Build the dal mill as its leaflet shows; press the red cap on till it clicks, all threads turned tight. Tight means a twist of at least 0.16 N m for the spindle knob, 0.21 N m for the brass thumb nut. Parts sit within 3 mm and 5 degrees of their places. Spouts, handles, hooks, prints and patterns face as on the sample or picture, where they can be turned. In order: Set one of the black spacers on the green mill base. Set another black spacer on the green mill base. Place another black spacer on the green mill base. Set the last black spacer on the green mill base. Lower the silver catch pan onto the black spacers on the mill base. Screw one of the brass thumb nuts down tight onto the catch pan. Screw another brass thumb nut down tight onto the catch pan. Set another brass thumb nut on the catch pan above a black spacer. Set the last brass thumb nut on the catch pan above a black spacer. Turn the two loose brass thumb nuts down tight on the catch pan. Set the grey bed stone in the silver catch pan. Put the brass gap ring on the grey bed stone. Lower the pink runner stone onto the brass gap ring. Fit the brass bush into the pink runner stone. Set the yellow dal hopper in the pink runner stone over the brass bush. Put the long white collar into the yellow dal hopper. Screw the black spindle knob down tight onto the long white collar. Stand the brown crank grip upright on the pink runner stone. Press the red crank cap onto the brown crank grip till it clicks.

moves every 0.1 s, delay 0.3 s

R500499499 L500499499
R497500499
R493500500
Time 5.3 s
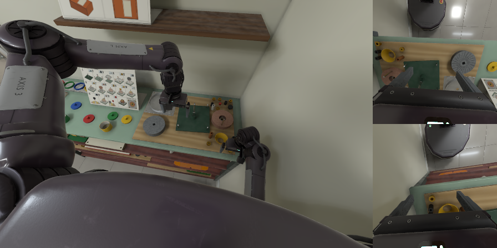C557 R565668309500600500403500523110e548624223 L489627348500600500403500523110e424535320 E513557

R485500502
R475499505
R466499507
R459499508
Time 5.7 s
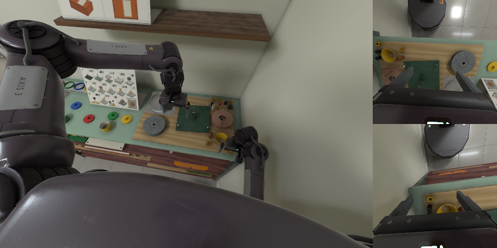C557 R561668310500600500403500523110e548624223 L489627348500600500403500523110e424535320 E513557

R456499509
R456499509
R459500508
R465500506
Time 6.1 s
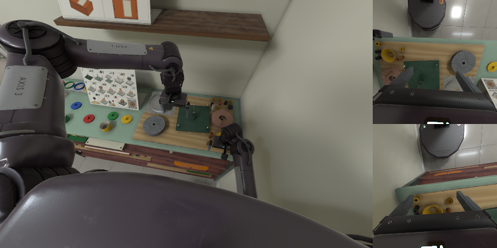C557 R546668314500600500403500523110e550624225 L489627348500600500403500523110e424535320 E513557

R474499504
R483499503
R492499501
R498499499
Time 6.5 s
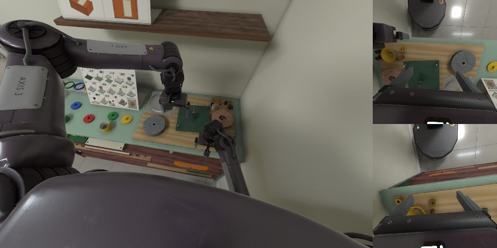C557 R528668318501600500403501523110e550623231 L489627348500600500403500523110e424535320 E513557

hold
hold
hold
hold
hold
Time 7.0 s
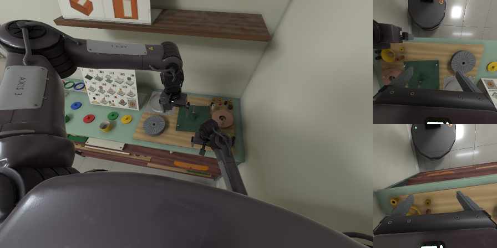C557 R526668318500600500403500523110e550623232 L489627348500600500403500523110e424535320 E513557

R501499498
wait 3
B502503503
B507512510
B514524519
B519535528
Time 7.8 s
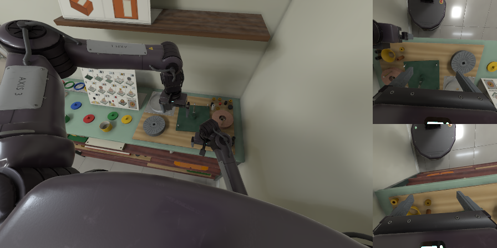C557 R526668318500600500403500523110e549623233 L488627348500600500403500523110e424535321 E513557

B524544535
B527550540
B528552541
B527551540
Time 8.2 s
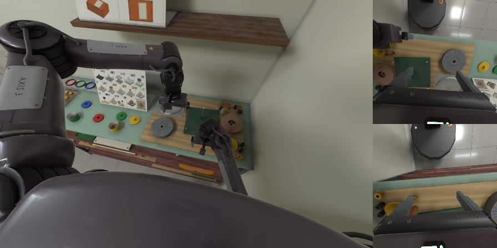C557 R525668319500600500403500523110e548623234 L487627349500600500403500522110e422535321 E512557

R502498495 L503497494 B525547538
B522540533
B517531526
B511521517
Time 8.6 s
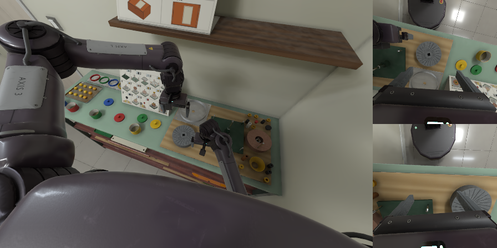C557 R526668317500600500403500523110e553623228 L489627347500600499403500523110e429535318 E513557

B505510508
hold
hold
hold
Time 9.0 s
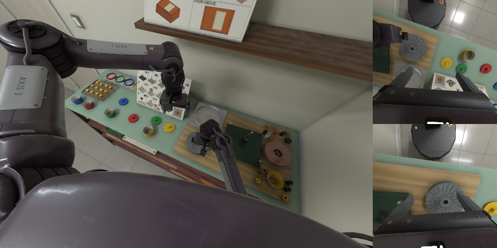C557 R527668317500600500403501523110e552623230 L490627347501600499403501523110e427535319 E513557

hold
hold
hold
hold
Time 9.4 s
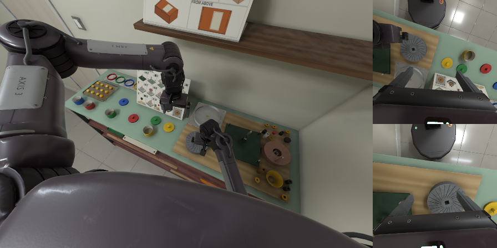C557 R525668318500600500403500523110e549623233 L488627348500600500403500523110e423535321 E513557

hold
hold
E499500
E486499
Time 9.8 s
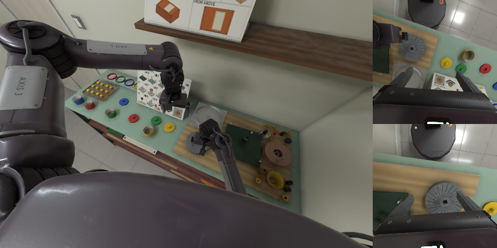C557 R526668318500600500403500523110e550623232 L489627348500600500403500522110e425535320 E513557

E459497
E425494
R500499499 E399492
E389492
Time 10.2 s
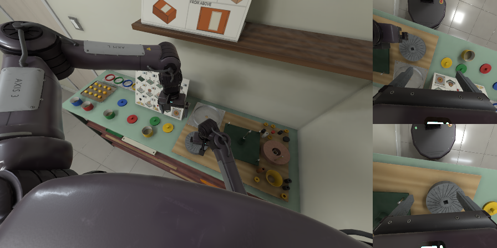C557 R521668319500600500401500517110e550623235 L482627347500600500401500517110e419535316 E509557

E397493
E424495
hold
hold
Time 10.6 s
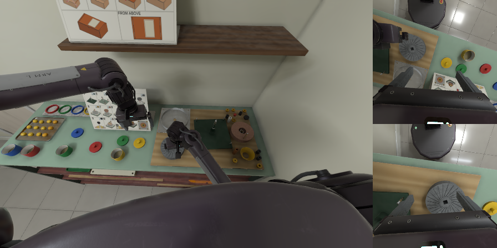C555 R482668319500600500404500472110e544624256 L435628327500600500404500472110e392536271 E483555

hold
hold
hold
hold
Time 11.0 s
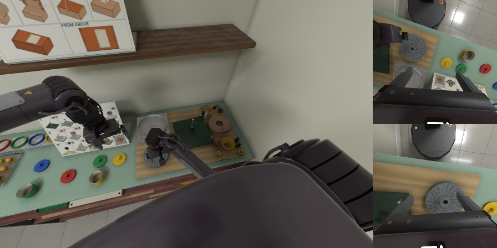C554 R469668315500600500409500458110e541624261 L422628316500600500409500458110e388536255 E475554

hold
R503500495
R506500489
R510499480
R515499472
R518500465
R520500461
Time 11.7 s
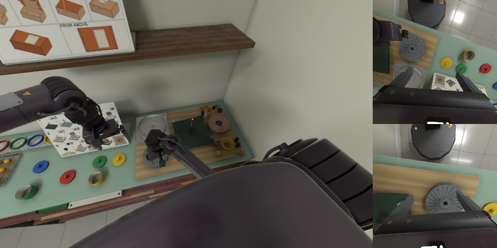C554 R470668312500600500409500458110e542624260 L422628316500600500409500458110e388536254 E475554

R518500464
R515500469
R511500478
R507500487
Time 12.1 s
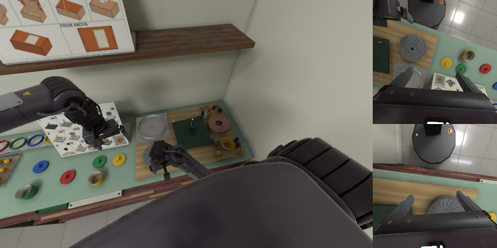C554 R477668298500600500409500458110e553624252 L421628316500600500409500458110e387536254 E475554

R503500494
hold
hold
L501500499
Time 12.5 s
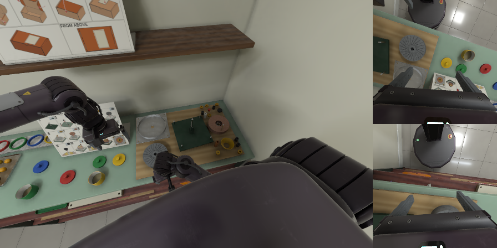C554 R481668288500600500409500458110e562623249 L421628316500600500409500458110e387536255 E475554

R502502499e497503498 L501502499
R502507499e497508498 L501507499e501508501
R501512500e497514499 L501512499e501513501
R500517500e497518500 L501516499e501518501
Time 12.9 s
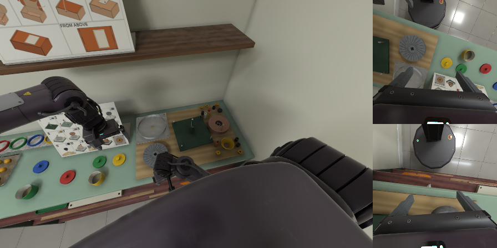C554 R481668288500600500409500458110e562623249 L421628316500600500409500458110e387536255 E475554

R500522499e498520501 L501521499e501522502
R501525499e500520502 L501525499e501524502
R501523500e500520501 L501523499e501522502
R501519500e499520500 L502519499e501520502
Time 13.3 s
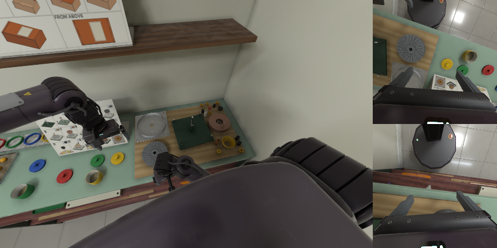C554 R481669288500600500409500458110e561622248 L421628316500600500409500458110e387535255 E475554

R501518499e498520500 L502518499e501520501
R501519499e498520500 L501519499e501521501
R501519499e498520500 L501518499e501520501
R501519500e498520500 L501518500e501520502
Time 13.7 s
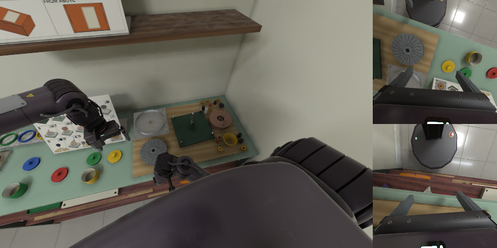C554 R482670288500600500409500458110e562622249 L421630316500600500409500458110e387536255 E475554

R501518499e498520500 L501518500e501520502
R501519499e498520500 L501519499e501520501
R501520499e498520500 L501520499e501520501
R501519500e498520500 L501518499e501520501
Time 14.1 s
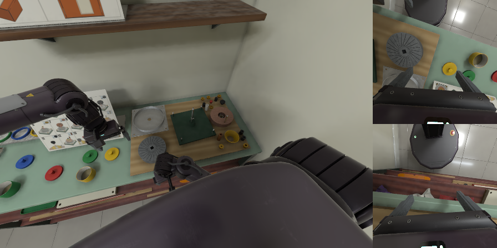C554 R482670288500600500409500458110e562622249 L421630316500600500409500458110e387536255 E475554

R501518500e498520500 L501518499e501520501
R501519499e498520500 L501519499e501520501
R501519499e498520500 L501519499e501520501
R501520499e498520501 L501519500e501521502
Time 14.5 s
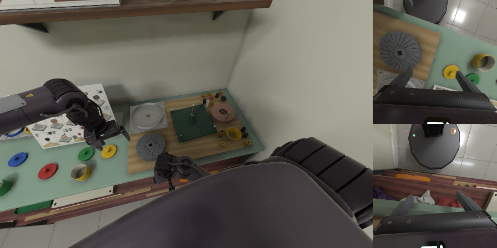C554 R482670288500600500409500458110e562622249 L421629316500600500409500458110e387536255 E475554

R500519500e498520500 L501518500e501520501
R501519500e498520500 L501519499e501520501
R501517500e498520499 L502517499e501519501
R501513499e497520498 L502513499e501517500
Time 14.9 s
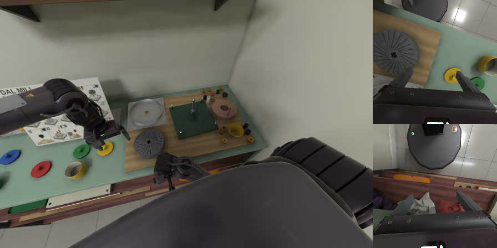C554 R481670288500600500409500458110e562623249 L421629316500600500409500458110e387537255 E475554

R501509499e497514499 L501508499e501512500
R501509498
hold
hold
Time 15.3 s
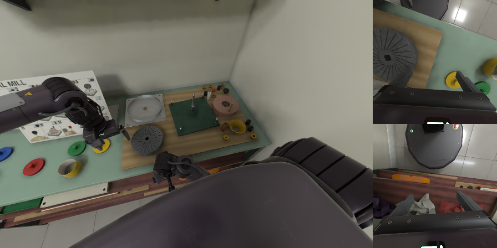C554 R481666288500600501409500458110e561623249 L421628316500600500409500458110e387536255 E475554

hold
hold
B500501500
B502509500
B504523500
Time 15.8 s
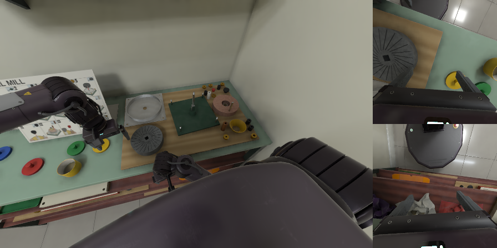C554 R481666289500600502409500458110e561623249 L421628316500600500409500458110e387536255 E475554

B506536500
B507542500
B506540500
B505530499
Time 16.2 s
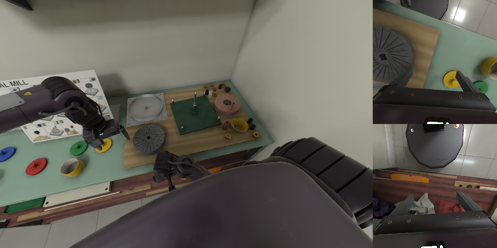C554 R480666289499600502409500459110e560623249 L420627316499600500409499458110e386536255 E475554

B503515499
hold
hold
hold
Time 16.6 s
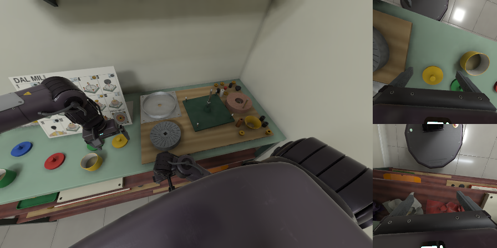C554 R483666289500600502409501460110e565623251 L422628317501600500409501458110e390536256 E475554

hold
hold
hold
hold
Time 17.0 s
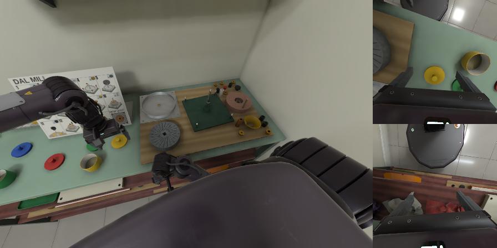C554 R481666288501600503409503458110e561623251 L421628316500600500409500458110e387536256 E475554

R501500500500500500500
Re502500504
Re505499505
Re507499508
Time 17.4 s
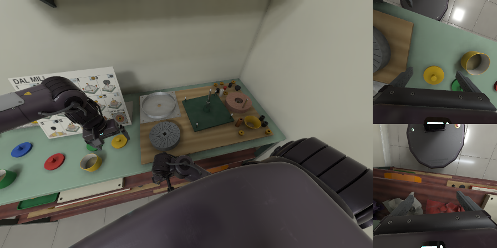C554 R481667288502600503409503458110e562623251 L421628316500600500409500458110e388536255 E475554

Re507500511
Re505500513
Re504500514
Re503499515
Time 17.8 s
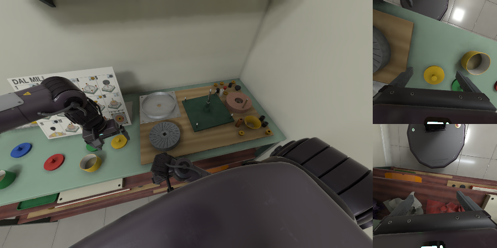C554 R481666288502600503409503458110e565623256 L421628316500600500409500458110e387536255 E475554

Re502499515
Re500499516
R501499499500500500460e499500514
R501492494499499500460
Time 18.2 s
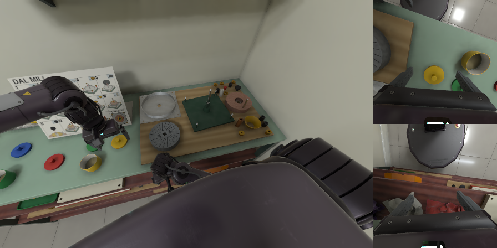C554 R481666288502600503409503458110e566623261 L421628316500600500409500458110e387536255 E475554

R499484488498499500460
R499480488499499501500
R500478491499498501500
R500476495500498502460
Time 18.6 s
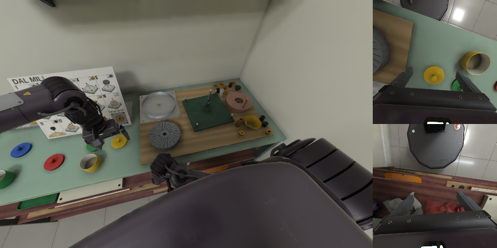C554 R481664286502600502410502457110e567623267 L421628316500600500409500458110e387536255 E475554

R498474499502499504460
R497470505504499506467
R498466511506499508500
R499462516508500510500
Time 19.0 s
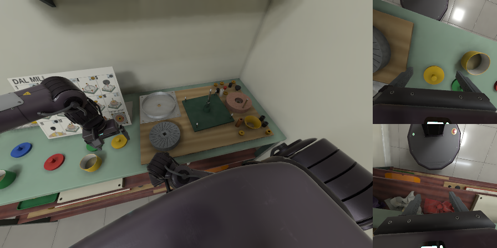C554 R480652283498600502411499455057e567623270 L421628316500600500409500458110e387536255 E475554

R501461520510500510500
R503468521510499507500
R504476522509498504500
R503483524509498501500
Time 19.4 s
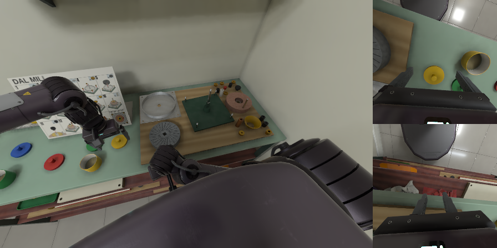C554 R479638289486598512411493454039e568621275 L421628316500600500409500458110e387536255 E475554

R502487526510497500500
R501487530511496500500
R500485534513496499500
R498482539514496499500
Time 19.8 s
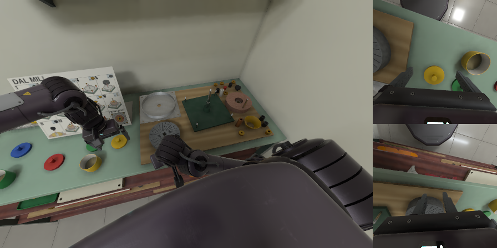C554 R481628300480595526413496450039e570619282 L421628316500600500409500458110e387536255 E475554

R497479543515495498500
R497477546515495497500
R497475547515496497500
R497474547514497497500
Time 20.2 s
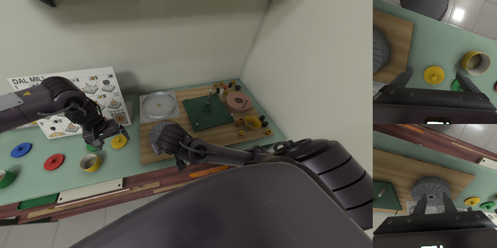C554 R480620319479587545418510444039e570615292 L421628316500600500409500458110e387536255 E475554

R499474548514497496500
R500473548513497496500
R502472547512498495500
R503472546511499495500
